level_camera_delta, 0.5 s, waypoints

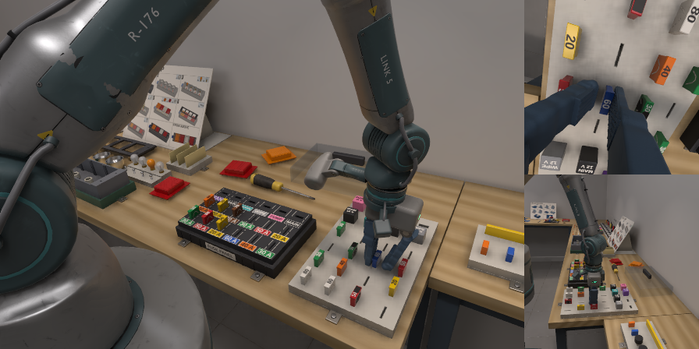R 168 491 513, -6 100 4, -82 -7 57, 18. Base. Camera 504, -5 49 87, 100 9 0

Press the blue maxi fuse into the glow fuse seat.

R500500500499500499482 B500500500
